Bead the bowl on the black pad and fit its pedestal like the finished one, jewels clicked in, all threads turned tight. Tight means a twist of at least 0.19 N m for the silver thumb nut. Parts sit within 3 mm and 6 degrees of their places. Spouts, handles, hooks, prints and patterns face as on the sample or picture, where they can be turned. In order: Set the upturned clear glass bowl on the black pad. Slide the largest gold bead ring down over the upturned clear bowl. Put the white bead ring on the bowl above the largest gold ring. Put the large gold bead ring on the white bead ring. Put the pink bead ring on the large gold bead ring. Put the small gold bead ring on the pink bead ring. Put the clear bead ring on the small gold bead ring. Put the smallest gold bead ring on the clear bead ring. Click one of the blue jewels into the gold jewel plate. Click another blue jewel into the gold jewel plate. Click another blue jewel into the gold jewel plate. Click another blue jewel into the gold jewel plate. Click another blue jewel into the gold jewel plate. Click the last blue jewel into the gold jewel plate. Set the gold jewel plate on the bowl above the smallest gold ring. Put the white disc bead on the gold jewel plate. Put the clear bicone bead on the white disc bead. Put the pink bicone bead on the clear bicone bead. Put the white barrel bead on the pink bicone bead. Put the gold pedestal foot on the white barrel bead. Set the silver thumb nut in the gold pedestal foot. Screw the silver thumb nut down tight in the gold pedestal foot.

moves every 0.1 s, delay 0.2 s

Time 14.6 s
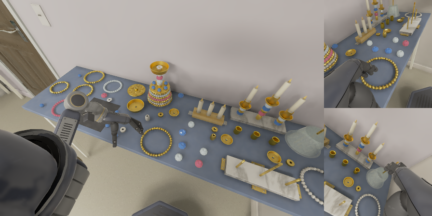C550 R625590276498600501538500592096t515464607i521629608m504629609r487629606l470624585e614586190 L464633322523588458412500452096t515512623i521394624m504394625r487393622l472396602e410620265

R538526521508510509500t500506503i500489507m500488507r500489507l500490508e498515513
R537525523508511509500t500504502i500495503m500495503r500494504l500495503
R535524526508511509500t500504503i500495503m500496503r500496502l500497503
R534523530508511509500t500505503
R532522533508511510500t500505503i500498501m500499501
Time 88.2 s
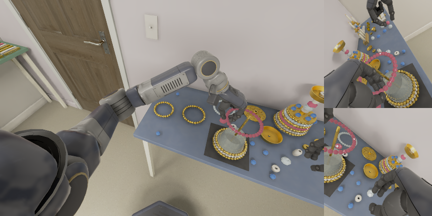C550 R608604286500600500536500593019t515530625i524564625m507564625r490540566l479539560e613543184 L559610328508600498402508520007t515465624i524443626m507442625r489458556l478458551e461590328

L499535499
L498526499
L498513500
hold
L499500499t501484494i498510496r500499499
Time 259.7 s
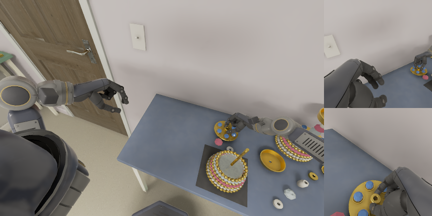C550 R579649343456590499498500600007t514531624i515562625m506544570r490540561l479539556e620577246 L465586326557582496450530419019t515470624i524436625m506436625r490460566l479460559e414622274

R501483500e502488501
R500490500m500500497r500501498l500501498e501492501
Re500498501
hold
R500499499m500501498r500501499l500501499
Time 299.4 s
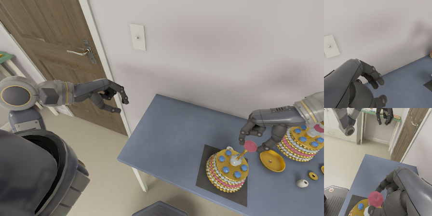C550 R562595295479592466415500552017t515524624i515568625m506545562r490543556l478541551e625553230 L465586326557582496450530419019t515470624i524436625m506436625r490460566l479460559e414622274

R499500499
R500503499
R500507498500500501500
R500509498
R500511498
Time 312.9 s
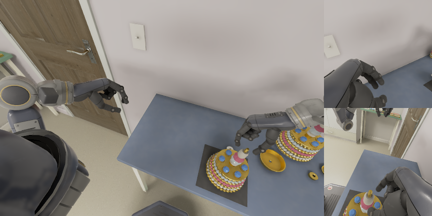C550 R565604299479591466415500552022t515521624i515573625m507544574r490540566l479539559e625557232 L465586326557582496450530419019t515470624i524436625m506436625r490460566l479460559e414622274

R511467518e495484516
R508470511e495482513
R503477504
R500487500
hold
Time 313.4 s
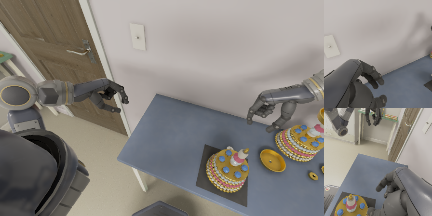C550 R571588308479591466415500552022t515521624i515573625m507544574r490540566l479539559e623550240 L465586326557582496450530419019t515470624i524436625m506436625r490460566l479460559e414622274

hold
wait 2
Ri500501500
Rt500493501i500510500m499501504r500500501
Rt499475501i501528497m498512524r499501515l500499507
Rt499458493i503542490m497546540r497524541l499506529
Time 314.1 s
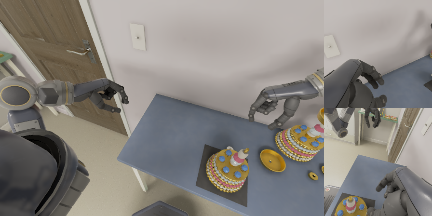C550 R571586308479591466415500552023t515521624i515573625m507544574r490540566l479539559e623548241 L465586326557582496450530419019t515470624i524436625m506436625r490460566l479460559e414622274

Rt500453482i506544483m498577529r496566545l494538544
Rt500467482m499574508r498581524l491579522
Rt500483488i503515490r500562500l491578495
Rt501492494r501531489
Rt501497497r501513493l499515487
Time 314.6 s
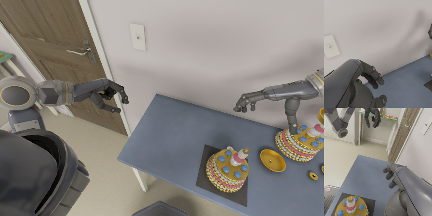C550 R571586308479591466415500552096t515469611i521626609m503622612r487610614l472596604e623548241 L465586326557582496450530419019t515470624i524436625m506436625r490460566l479460559e414622274

R501501499500501499500t501503503i500496504m500496504r500499503l503494505
R508511498501503498500t500512509i500488510m500488510r500491509l503489510
R517522496503506497500t500512509m500488510r500488509l502491509
R524532495505508495500t500511507i500488509m500487509r500487509l501492507e506510477
R529538494506510494500i500489507m500494504r500494504l500496504e506512471
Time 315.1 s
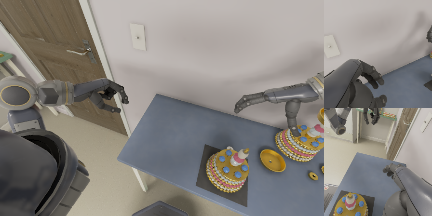C550 R573588308479592466416501554096t515468611i521625611m504626613r487624611l471616592e624549239 L465586326557582496450530419019t515470624i524436625m506436625r490460566l479460559e414622274

R531541494507511494500t500504502i500495503m500494503r500495503l500496503e505517471
R531542495507511493500t500503502i500496503m500496503r500497501e503516473
R531542495507511493500t500505503i500498501m500496502e501517475 Le500500501
R530541495506511493500t500501500i500496502r500499501e500519475
R530541494506511493500t500498498i500499500e499517477
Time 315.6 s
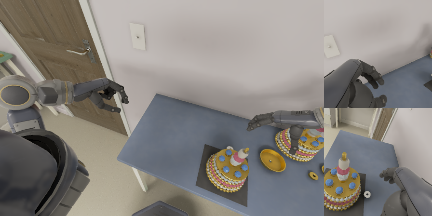C550 R591612306486597482429503571096t515481619i521612621m504612623r488611619l472607600e626556224 L465586326557582496450530419019t515470624i524436625m506436625r490460566l479460559e413621274

R530541494507510493500t500501501e497519479 Le500500500
R530540495507510493500e496522481
R528538495506510494500t500503502e495521483
R522532496505508495500e496516488
R516522497504506496500
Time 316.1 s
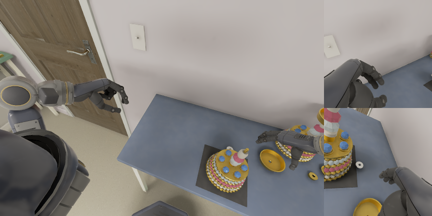C550 R608636304495600495446501584096t515483621i521610622m504610623r488611620l472607601e625568212 L465586326557582496450530419019t515470624i524436625m506436625r490460566l479460559e414622274

R508511498
R502503499500501499500
hold
hold
hold
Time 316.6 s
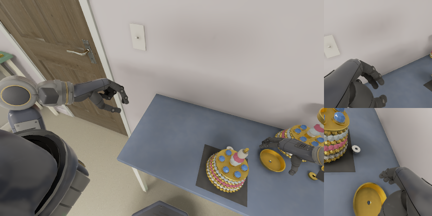C550 R614644304500600500452500588096t515484621i521610622m504610623r488611620l472607601e623574208 L465586326557582496450530419019t515470624i524436625m506436625r490460566l479460559e414622274

hold
R499507499
R499515499
R500518499
R500516499
R499509499
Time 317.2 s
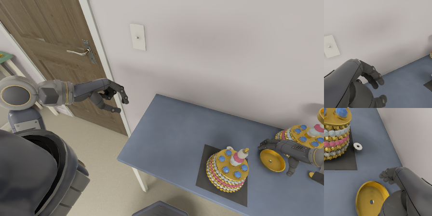C550 R614649303500600500452500588096t515484621i521610622m504610623r488611620l472607601e623576208 L465586326557582496450530419019t515470624i524436625m506436625r490460566l479460559e414622274

hold
hold
Rt500504502i500496502m500496502r500495502l500495503
Rt500505502i500495503m500495502r500494502l500494504
R500500500t500506502i500495502
Rt500505502i500495502m500496501r500495500l500496502
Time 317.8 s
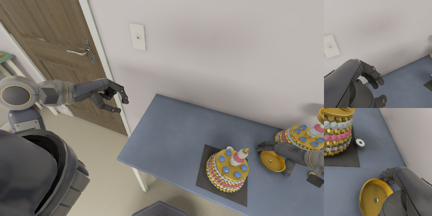C550 R614652303500600500452500588096t515484621i521609622m504609624r488610620l472606601e622579208 L465586326557582496450530419019t515470624i524436625m506436625r490460566l479460559e414622274

Rt500503501i500494501m500495500r500495500
R499499499t500497499i500501500m500495500r500495500
Ri500502499m500496500r500495500
Rm500495500r500495500
Rm500495500r500495500
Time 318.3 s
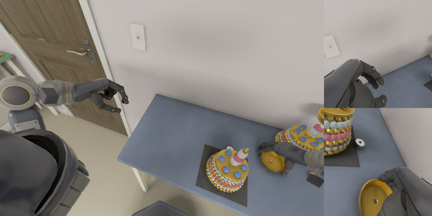C550 R614652303500600500452500588096t515489623i521601625m504601625r488601621l472598605e622579209 L465586326557582496450530419019t515470624i524436625m506436625r490460566l479460559e414622274

Rm500495500r500495500l500503499
Rm500495500r500495500
Rm500495500r500495500
Rt500502501m500504500r500501500l500499500
Rt500511503i500498501m500504500r500505500
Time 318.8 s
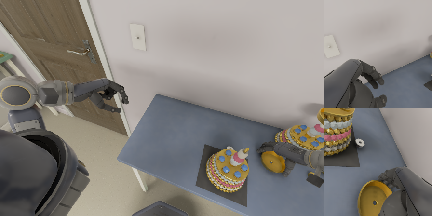C550 R614652303500600500452500588096t516486622i521604625m504594625r488593621l472600605e622579209 L465586326557582496450530419019t515470624i524436625m506436625r490460566l479460559e414622274

Rt500516504i500495502m500501500l500499501
Rt500518504i500493502m500497500r500502500l499499500
Rt499513503i500493502m500494500l499500500
R499494499t499513503i500492502m500491500r500497500l500502499
R499488499l500499501e502491499
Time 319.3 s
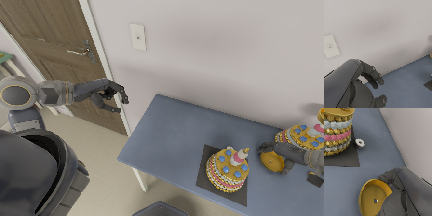C550 R614652303500600500452500588092t516493625i521602625m504598625r488596621l473597606e622579209 L465586326557582496450530419019t515470624i524436625m506436625r490460566l479460559e414622274

R500483499e503487499
R500480499t500515503i499494501m501493500l500502499
R499480500l501500500
R499483500r500498501l500499500
R500490499
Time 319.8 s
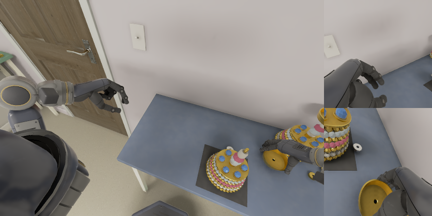C550 R614645303500600500452500588092t515492624i521600626m503597625r488595621l472596607e623574208 L465586326557582496450530419019t515470624i524436625m506436625r490460566l479460559e414622274

Rm500492500l499501500
Rr500499500l500500501
hold
R498498499l500501500
R492488498501496500500l500501500
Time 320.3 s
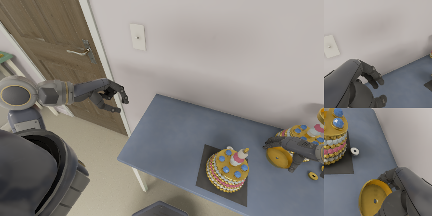C550 R614641303500600500452500588091t516493625i521600626m504597625r487595622l472596606e624572207 L465586326557582496450530419019t515470624i524436625m506436625r490460566l479460559e414622274

R486476497501491499500e502487500
R479465495500487499500e503479501
R475458494500485500500
R474456494500484500500
R473456494500484499500e502480507
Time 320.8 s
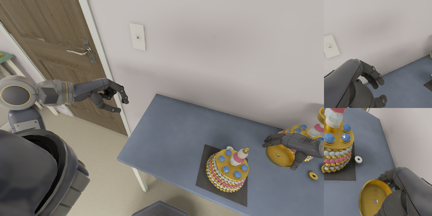C550 R609631302501600500442500581091t516493625i521600626m503597625r487595622l472594607e624567207 L465586326557582496450530419019t515470624i524436625m506436625r490460566l479460559e413622274

R472456494500484499500e501478508
R471458493499484500500e501479511
R469461492499483500500e501483512 Le499500501
R465465492500482500500e501485514
R460473491500483500500t498514502m501492500e501488515
